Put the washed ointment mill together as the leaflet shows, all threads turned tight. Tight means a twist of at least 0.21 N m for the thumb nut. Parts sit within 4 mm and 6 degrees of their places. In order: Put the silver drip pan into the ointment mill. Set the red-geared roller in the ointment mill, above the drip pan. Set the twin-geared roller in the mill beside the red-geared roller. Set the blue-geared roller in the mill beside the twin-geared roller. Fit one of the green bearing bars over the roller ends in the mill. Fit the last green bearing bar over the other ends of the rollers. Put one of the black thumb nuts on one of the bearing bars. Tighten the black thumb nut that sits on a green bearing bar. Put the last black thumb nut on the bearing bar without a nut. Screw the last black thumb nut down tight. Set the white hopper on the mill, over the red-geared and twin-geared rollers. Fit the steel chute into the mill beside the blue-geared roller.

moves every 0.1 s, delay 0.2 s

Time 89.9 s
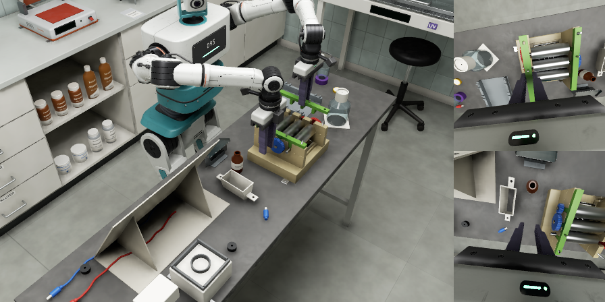C542 R533744520500600500562500578030e458668516 L570736572500600501438501422017e565670647

L500506501
hold
L501500500
L501500500
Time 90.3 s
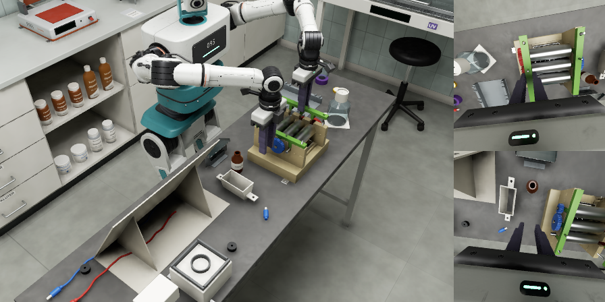C542 R533744520500600500562500578030e458668516 L570740572501600500438500422017e566672647

hold
hold
hold
L500502500
L501504500500500501500
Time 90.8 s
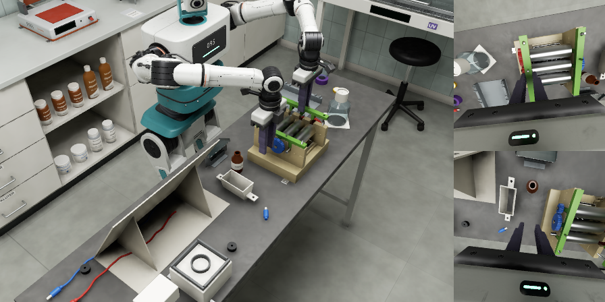C542 R533744520500600500562500578030e458668516 L570741572501600500438501422017e566672647

L501505500
L500504500
L500505500
L500505500
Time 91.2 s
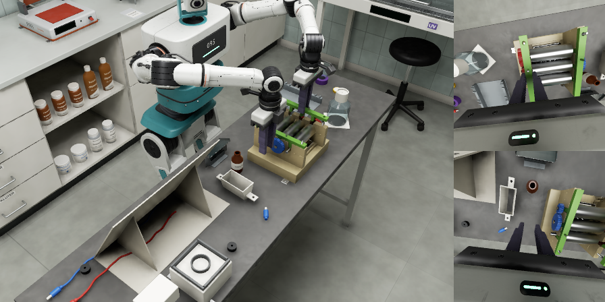C542 R533744520500600500562500578030e458668516 L570742572500600500438500422017e567673647

L500505500
L500505500
L500505500
L500505500
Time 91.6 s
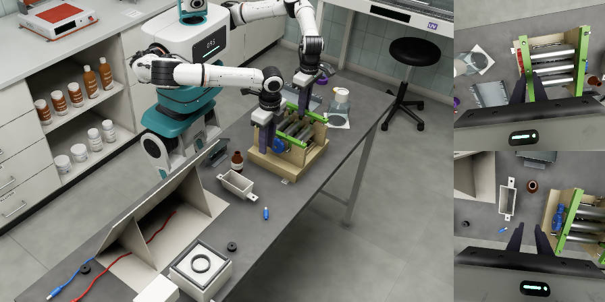C542 R533744520500600500562500578030e458668516 L570745572500600500438500422017e567674647

L500505500
L500505500
L500504500
L500504500
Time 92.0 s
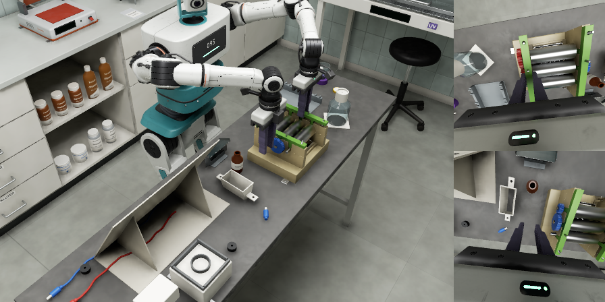C542 R533744520500600500562500578030e458668516 L570747572500600500438500422017e567675647

L500504500
L500503500
hold
hold
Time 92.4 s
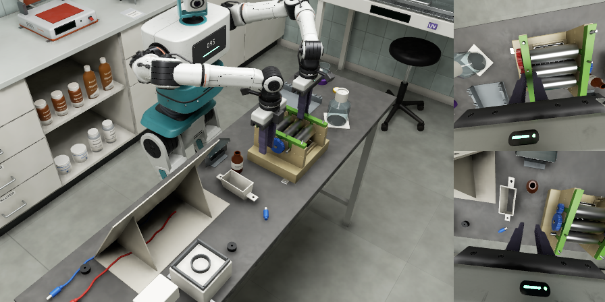C542 R533744520500600500562500578030e458668516 L570749572500600500438500422017e568676647

L500501500500500500513
hold
hold
hold
hold
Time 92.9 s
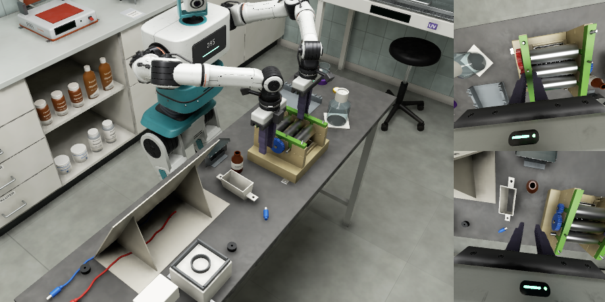C542 R533744520500600500562500578030e458668516 L570749572500600500438500422017e568676647

hold
hold
hold
L499493499
L499486499
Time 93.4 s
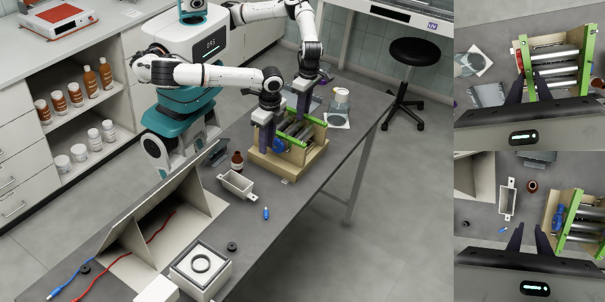C542 R533744520500600500562500578030e458668516 L570749572500600500438500422030e568676647

L499477499
L500472500
L500475501
L501483501
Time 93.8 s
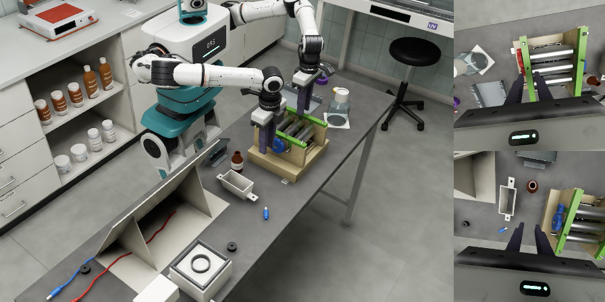C542 R533744520500600500562500578030e458668516 L570742571500600500438500422030e567674647

L500492500
hold
L500500500
hold
